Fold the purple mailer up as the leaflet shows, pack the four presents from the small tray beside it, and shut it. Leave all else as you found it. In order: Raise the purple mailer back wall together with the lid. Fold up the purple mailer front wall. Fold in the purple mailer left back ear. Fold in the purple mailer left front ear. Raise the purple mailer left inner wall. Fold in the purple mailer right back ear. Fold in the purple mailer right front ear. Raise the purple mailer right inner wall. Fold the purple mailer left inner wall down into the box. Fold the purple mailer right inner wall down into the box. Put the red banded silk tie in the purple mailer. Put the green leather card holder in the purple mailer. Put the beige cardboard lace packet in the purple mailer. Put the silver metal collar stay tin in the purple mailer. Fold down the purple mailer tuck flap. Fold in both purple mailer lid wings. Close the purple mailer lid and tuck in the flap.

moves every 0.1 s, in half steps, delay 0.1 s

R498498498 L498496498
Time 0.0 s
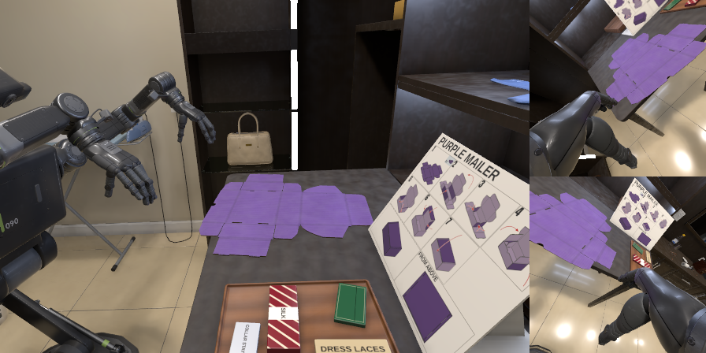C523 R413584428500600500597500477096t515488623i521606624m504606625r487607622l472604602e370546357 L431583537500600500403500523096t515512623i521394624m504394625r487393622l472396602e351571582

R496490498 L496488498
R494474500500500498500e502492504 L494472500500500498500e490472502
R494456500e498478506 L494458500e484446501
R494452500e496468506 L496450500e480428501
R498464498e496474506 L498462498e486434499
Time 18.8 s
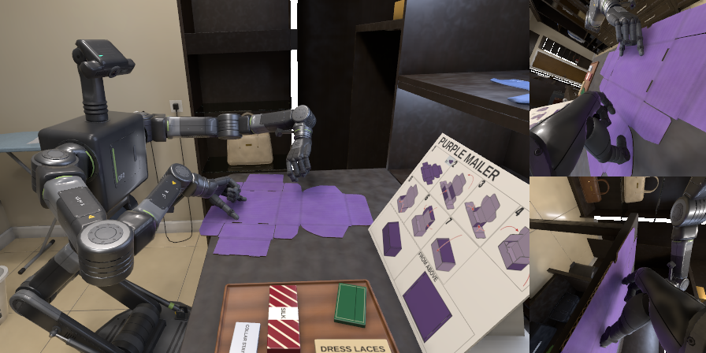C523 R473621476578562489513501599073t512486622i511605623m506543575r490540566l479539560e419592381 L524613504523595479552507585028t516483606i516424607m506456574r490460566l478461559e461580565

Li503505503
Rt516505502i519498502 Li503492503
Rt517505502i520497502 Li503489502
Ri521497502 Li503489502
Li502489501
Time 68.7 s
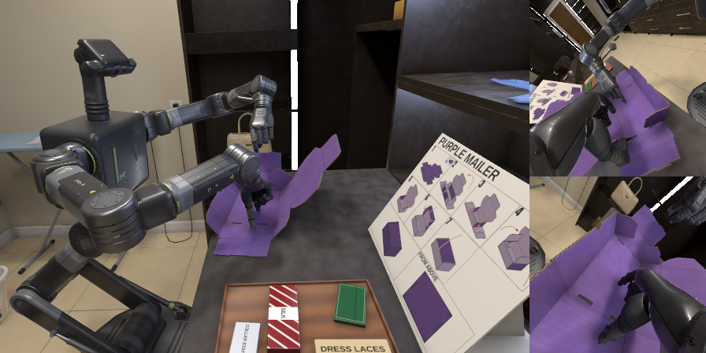C523 R487618459513599495513504599066t515488623i517594627m506543575r490540566l479539560e424577384 L489587509503600493513507599038t515489614i515416616m506456575r490460566l479461560e448563596

R479420482504500499500i498510498 L475538399510500491500t499518507i500485505
R474416479506500498500i498513497 L481560418504500494500t503516501i500488500
R482442485504500499500i498510497 L489550455t501509499i500491498
R492476496i499505498 L495522485t500505499
hold
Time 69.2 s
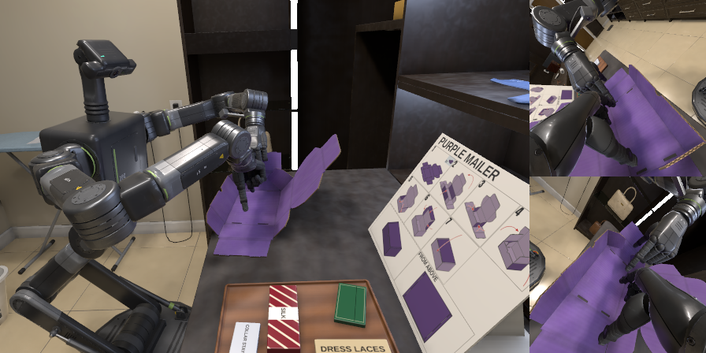C523 R483602455514599498513501599071t515488623i516603625m506543575r490540566l479539560e421571380 L485597489509600499513499599070t516511623i515396624m506456575r490460566l479461560e455561582

R499498503500500500500
hold
Ri500503499
R498500501
hold
R497500503
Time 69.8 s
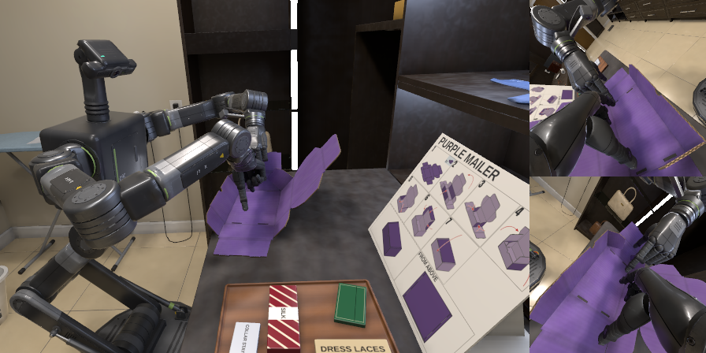C523 R483602455514599498513501599071t515488623i515604624m506543575r490540566l479539560e421571380 L485597489509600499513500599072t515513623i515394623m506456575r490460566l479461560e455562583

hold
hold
hold
R496500480499504503500t500501500i500499500 L496526501
R493500460496508506500t500506501i500493501 L496554501
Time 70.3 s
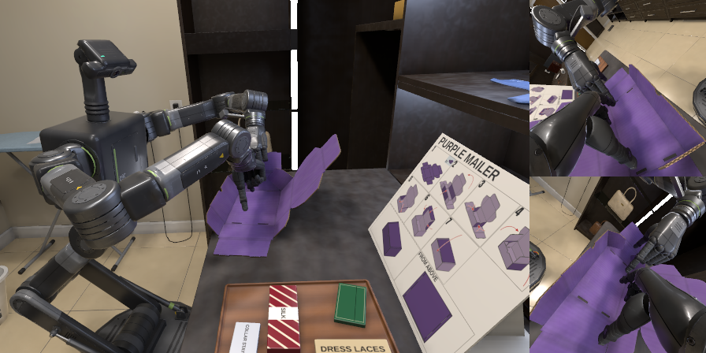C523 R482602455513599498513501599072t515488623i515605624m506543575r490540566l479539560e421571380 L485597489509600499513500599072t515513623i515394623m506456575r490460566l479461560e455562583

R493500447494510508500t500512501i500489501 L498572501e502532506
R494498449492510509500t500514501i500490500e482488485 L500566500e499526504
R492498450492510509500t500513496 L498564501
R490498451492510509500t500512489i500493491 L496556501500500500500
R492500450494512508500t500512483i500490484 L497542503502500499500
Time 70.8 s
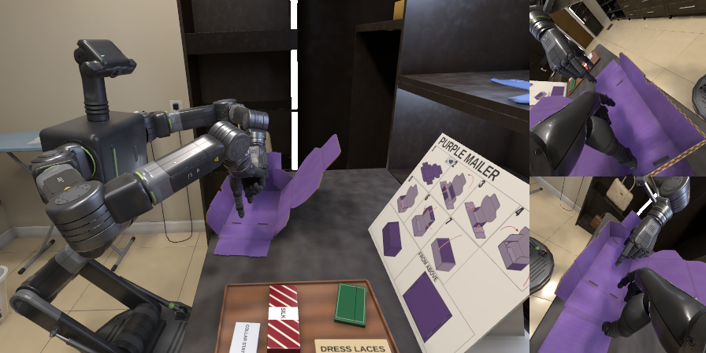C523 R481602442506599491521507597046t516505623i516590626m506543575r490540566l479539560e417569376 L485614489509600499513500599072t515513623i515394623m506456575r490460566l479461560e456568584

R494500449494512508500t500509486i500490483 L499526503504500499500
R492500450492510509500i500497492 L500516500504500499500
R490500451492510509500t500501498i500499498 L497516499504500499500
R492498450492510509500t500504499i500496498m500500499r500500499l500500499 L498516501504500499500
R493500454494510508500t500501500i500498498 L498520501506500500500
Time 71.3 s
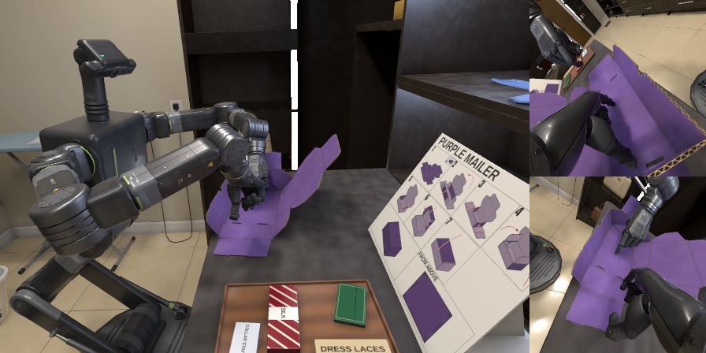C523 R479602428498599486530514594030t516516607i516579609m506543575r490540566l479539560e412569373 L484619489510600501513498599072t515513623i514394623m506456575r490460566l479461560e456571583

R496500470t500503499i500498499 L500522500i501500501
Rt500499500i500501500 Li502501501
Rr500500501l500500501 Li502502501
hold
Lt500499500i502503501
Li502504501
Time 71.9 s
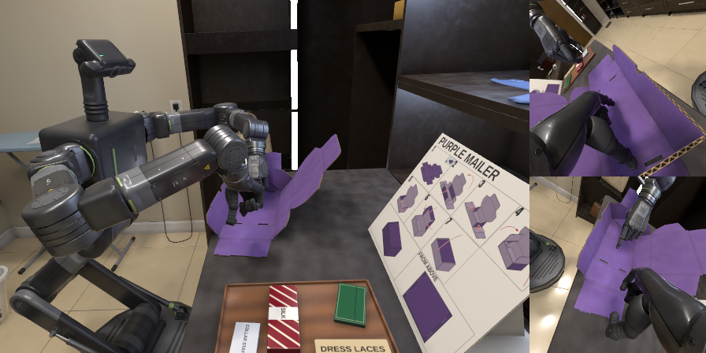C523 R478603423494599484532517593028t516518607i516577608m506543574r490540566l478539560e411569372 L485620489509600500513499599074t515513623i514393623m506456575r490460566l479461560e456572583

hold
R502498499 Li503505502
Li503507503
R502498499 Li503509503
Lt500498501i503511504
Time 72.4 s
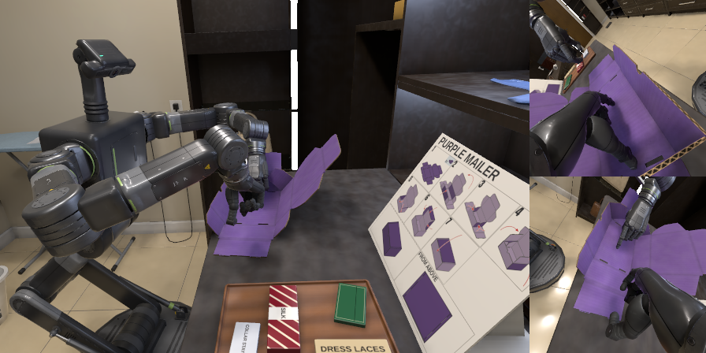C523 R478603423494599484532517593028t516517607i516577608m506543574r490540566l478539560e411569372 L485620489509600500513499599073t515513622i515393623m506456575r490460566l479461560e456572583

Li503512504
Lt499498500i502513504
Lt499497500i502514504
Lt499498500i502514504
Lt500500499
Lt500503499i502513503
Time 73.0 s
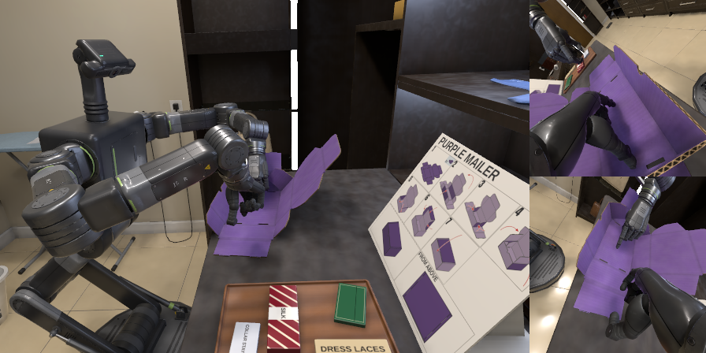C523 R478603423494599484532517593028t516517607i516577608m506543574r490540566l478539560e411569372 L485620488509600499513499599071t515512622i515396624m506456575r490460566l479461560e456572583

R501502497498504501500 Lt500504498
R508522480498516501500e489500493 Lt500501501
R521544462500526500500 Lt500499502
R551554456501522504500
R579552464500510506500 Lt501498501
R598544478501500508500
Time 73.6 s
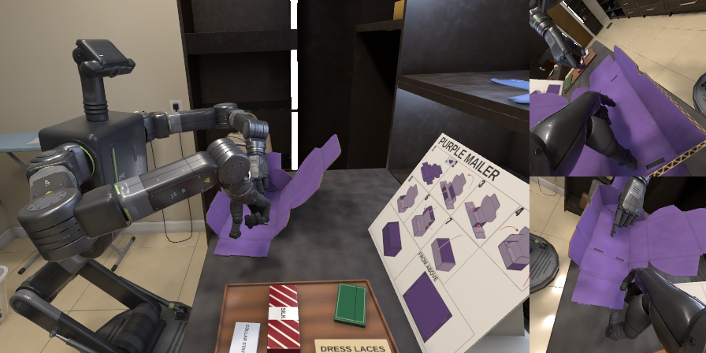C523 R483610417491598485544518588028t516517607i516577608m506543574r490540566l478539560e410571372 L485620488510600499513500599073t514514622i515396624m506456575r490460566l479461560e456572583

R601540492501494508500
R576536528501492510500
R545532561501492508500e560504567
R500512559 Li502513503
R468490536498500494500 Lt500498500
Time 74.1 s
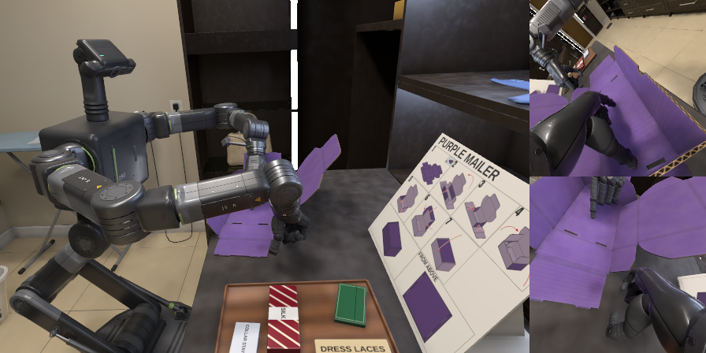C523 R503620419483597486540520590028t516517607i516577608m506543574r490540566l478539560e429574389 L485620488509600499513500599072t515513623i516396624m506456575r490460566l479461560e456572583

R447480519498504488500
R444478521498508486500
R448482528498512488500i500499500 Lt500499501
R452486535499514492500
R455492544499518496500
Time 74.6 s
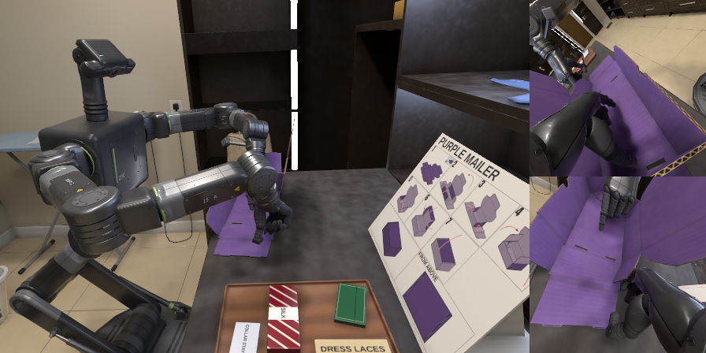C523 R492617426490598485546518587028t516517607i516577608m506543574r490540566l478539560e420573379 L485620488509600499513499599070t515512623i515396624m506456575r490460566l479461560e456572583

R461496548499522498500
R468500550500528500500e491488492
R476502550500532500500i500501500e494486496
R483504550500534500500
R488504548500536500500 Lt500500499
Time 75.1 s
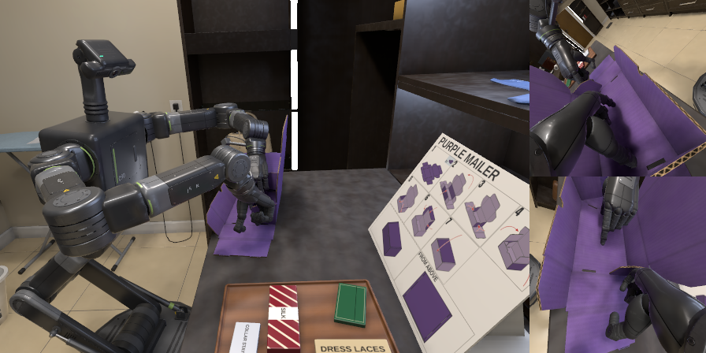C523 R483617437489598487564518575027t516517607i516576608m506543574r490540566l478539560e415571375 L485620488509600499513499599070t515511623i515396624m506456575r490460566l479461560e456572583

R494504546500538500500
R501504548500540500500 Lt500501499
R509506547500538500500i500501500
R517508545500538500500 Lt500500501
R524510541500538500500e538488538
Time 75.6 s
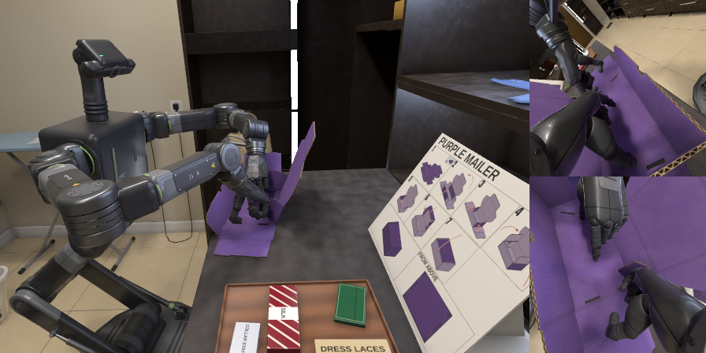C523 R482618449485598491585517550028t516517607i516576608m506543574r490540566l478539560e420569379 L485620488509600499513500599071t515512622i515396624m506456575r490460566l479461560e456572583

R528510533500536500500
R519506519500524500500
hold
R500500500
hold
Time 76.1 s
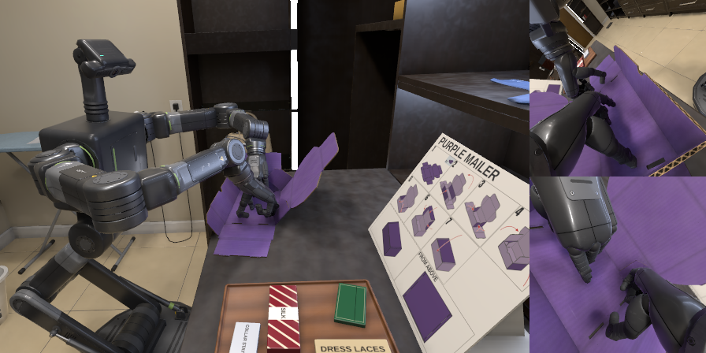C523 R487620456483598495594517528028t516517607i516577608m506543574r490540566l478539560e427568386 L485620488509600499513499599071t515512623i515396624m506456575r490460566l479461560e456572583

Lt500501499
R497498499500498500500
R489494487500484500500
R479490473500470500500i500499500
R475488462500462500500 Lt501500500
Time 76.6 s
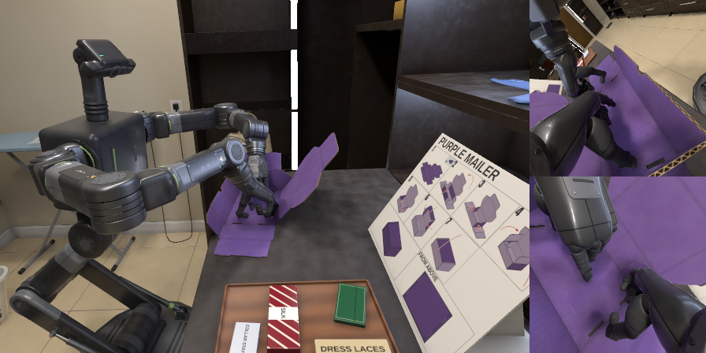C523 R486620455484598494593517532028t516517607i516577608m506543574r490540566l478539560e426568385 L485620488509600499513500599071t515512622i515395624m506456575r490460566l479461560e456572583

R479488461500460500500 Lt501499501
R486490458500460500500 Lt501498501
R495492458500462500500
R502492453501462502500 Lt501497500
R507494449501460502500
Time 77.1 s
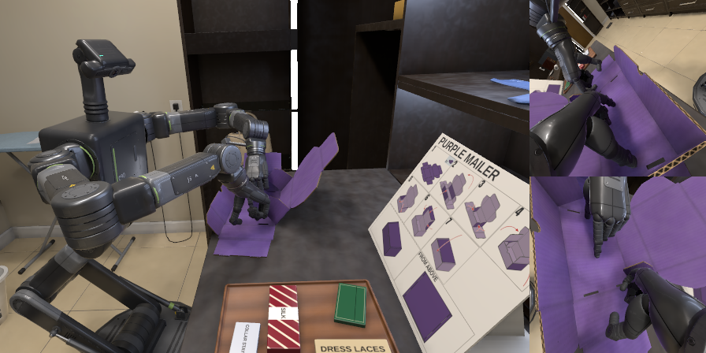C523 R482617445487599489577517561028t516517607i516576608m506543574r490540566l478539560e417570377 L485620488509600499513499599071t515512623i515395624m506456575r490460566l479461560e456572583

R508494447500462500500
R500496443498468501500 Lt501497501
R469502437498482501500e457502470
R434510433e426502453 Lt500497501
R408508444500504500500e407502448
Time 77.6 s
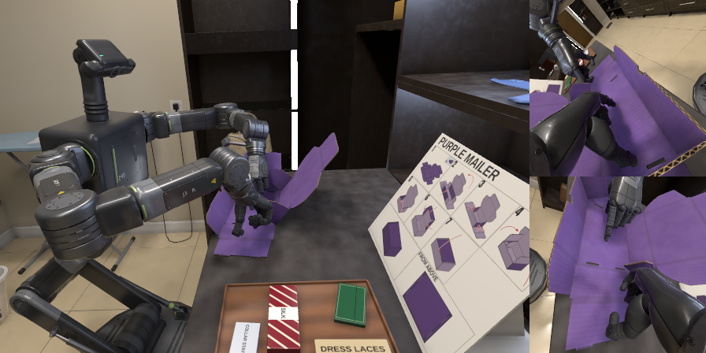C523 R481617430489598486557518580028t516517607i516576608m506543574r490540566l478539560e411572372 L485620488509600499513499599069t516510623i515395624m506456575r490460566l479461560e456572583

R396504458500510500500e401502455
R392500479500514500500 Lt500498500
R388500492500516500500
R389500509501516502500
R398504523501516502500 Lt500499500
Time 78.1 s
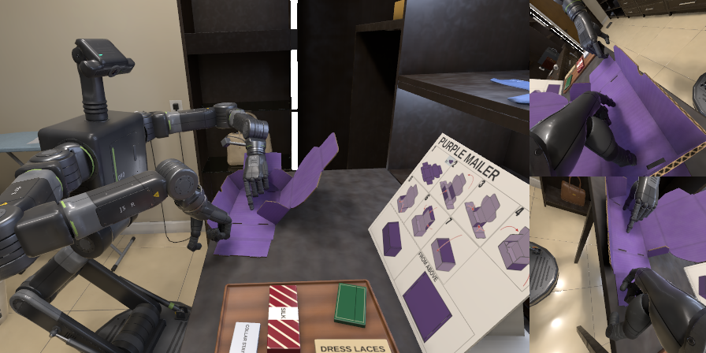C523 R455618421490599487563517575028t516517607i516576608m506543574r490540566l478539560e386572361 L485620488510600500513499599068t516509623i515395624m506456575r490460566l479461560e456572583

R429512553499512503500
R469516573 Li503513504
R517510558
R548500524501496502500e554494510
R561488499502490499500
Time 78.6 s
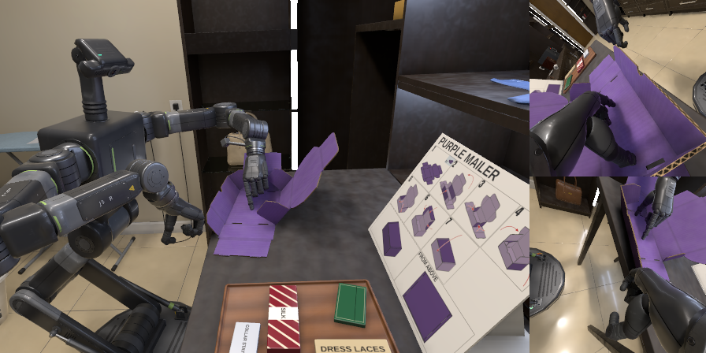C523 R441621432488598487569518570028t516517607i516576608m506543574r490540566l478539560e383573360 L485620488510600500513499599067t515508623i515396624m506456575r490460566l479461560e456572583

R559480495500482500500 Li503513503
R561480501500478500500
R562482509500476500500i500501500
R559488521500474500500
R557492532500474500500
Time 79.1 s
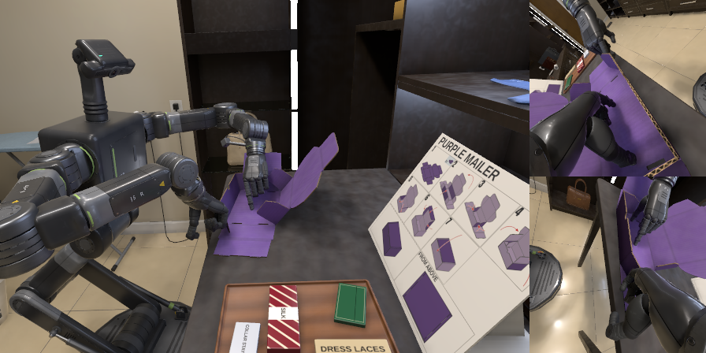C523 R456617432489598486558518580027t516517607i516575608m506543574r490540566l478539560e395572364 L485619488510600500513499599067t516509623i515396624m506456575r490460566l479461560e456572583

R548500543500474500500
R537506549499474498500i499502500
R519508557499474498500
R498510559500474500500e540498527
R478512554500482500500
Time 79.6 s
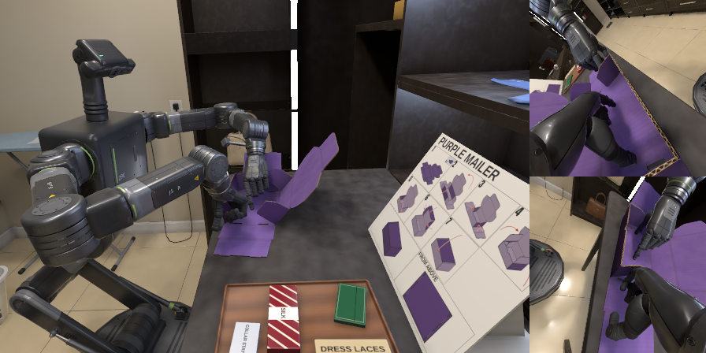C523 R467618443493598484538518591028t516517607i516577608m506543574r490540566l478539560e410573372 L485619488509600500513499599067t516509623i515396624m506456575r490460566l479461560e456572583

R466514543500488500500
R473510526
hold
Lt499501500
hold
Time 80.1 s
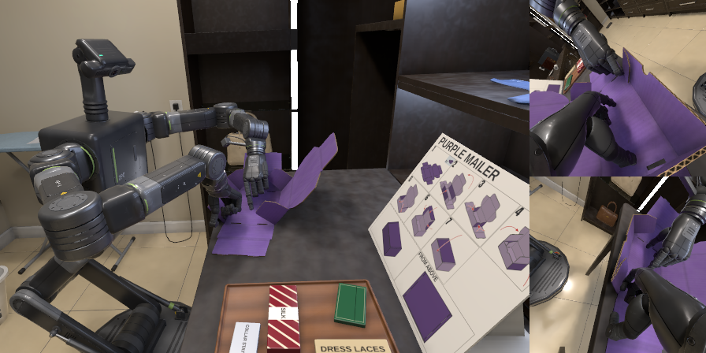C523 R462620451495598483529517594028t516517607i516576607m506543574r490540566l478539560e414573374 L485619488509600499513499599067t516509623i516396624m506456575r490460566l479461560e456572583

hold
Lt500499500i501512503
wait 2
R517492480500504500500
R532484458500510500500 Li501513503
R526482437500522500500 Li500513503
R502484430498528501500
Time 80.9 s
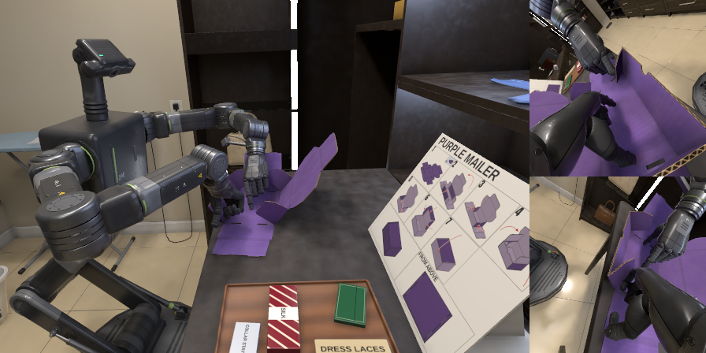C523 R465619447494599484532517593028t516517607i516577608m506543574r490540566l478539560e413572373 L485620488509600500513499599068t515509623i516396624m506456575r490460566l479461560e456572583

R492484416498522501500i500499500
R494484411500510500500
R510484415508494498500
R521486428513482496500e470502487
R527490453519476494500 Lt501499500
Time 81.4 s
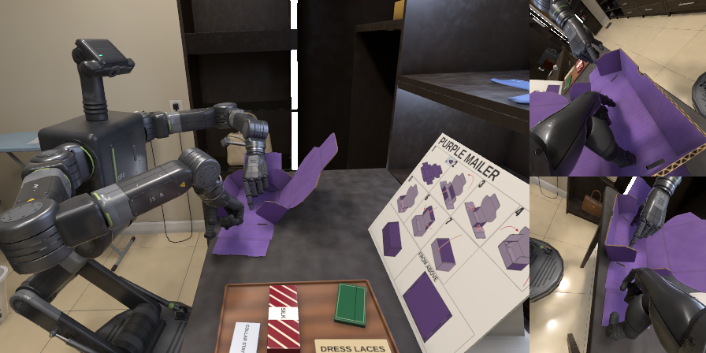C523 R465615427493599486543515589028t516517607i516577608m506543574r490540566l478539560e400573366 L484620488509600500514499599068t515509623i515396624m506456575r490460566l479461560e456572583

R527494479525476492500
R527496493529476493500
R527498498529474493500
R525498500529474491500 Lt501500500
R521498501527476491500
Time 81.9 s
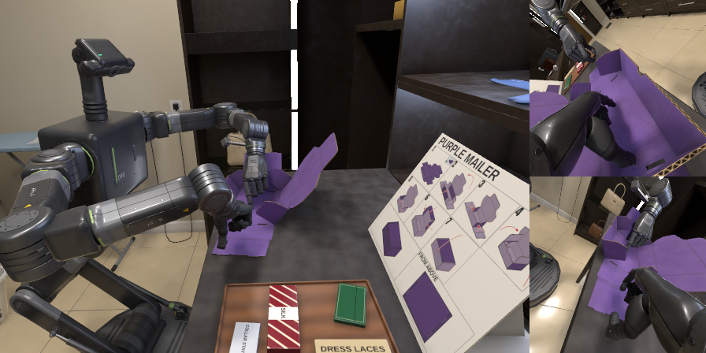C523 R472613421500600508524493597028t516517607i516577608m506543574r490540566l478539560e399576366 L484620488509600500514499599067t515508623i515396624m506456575r490460566l479461560e456572583

R515498501519486494500 Lt501500500
hold
Lt501500500
hold
hold
hold
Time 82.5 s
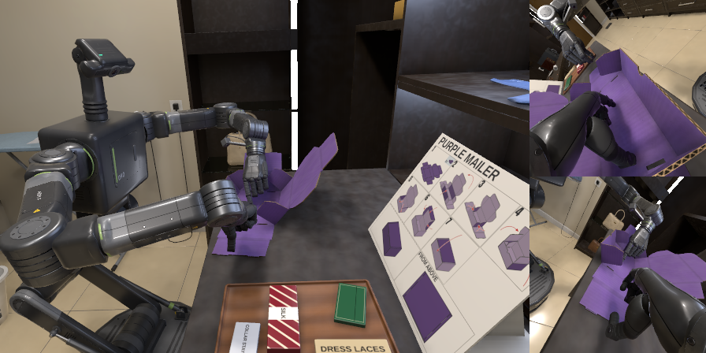C523 R475613422503598521512479597028t516517607i516577608m506543574r490540566l478539560e401579367 L484620488509600499514499599067t515509623i515396624m506456575r490460566l479461560e456572583

hold
R501500502
Lt502499500
hold
hold
R501500502 Li501513503
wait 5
R506524500484500503500 Lt500500501
R510546499472500505500
R510548499474502504500
R506534500485502501500e509496503
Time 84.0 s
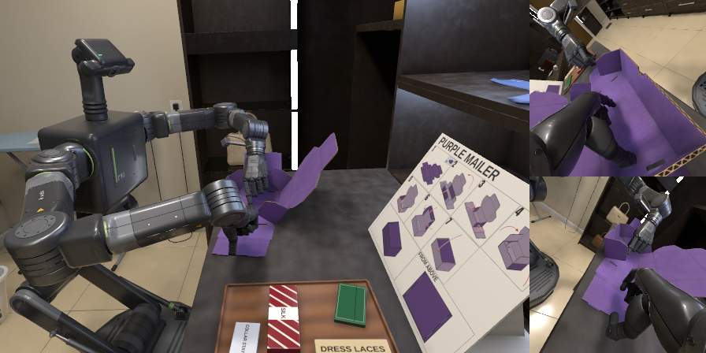C523 R476618421501599512513488598028t516517607i516577608m506543574r490540566l478539560e404579368 L484619488509600499514499599067t516509623i515397624m506456575r490460566l479461560e456572583

R501524502494500500500
R501518504 Lt500500499
R501512510
R503506516
R503506522 Li502512503
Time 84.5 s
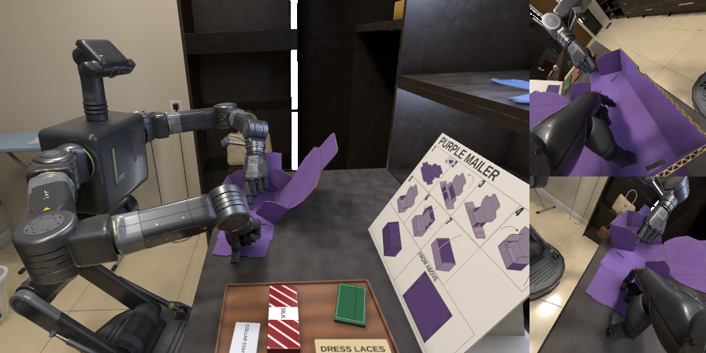C523 R477624421501600505513495599027t516517606i516575607m506543574r490540566l478539560e405579369 L484619488509600499514499599067t516508623i515396624m506456575r490460566l479461560e456572583

R503504522503500501500
R504500518513500500500i499502501
R502496514522500497500i500502501 Lt499502501
R502492512524500496500t500503499i500501500 Lt499503501
R500488513522498497500t500504499i500499500
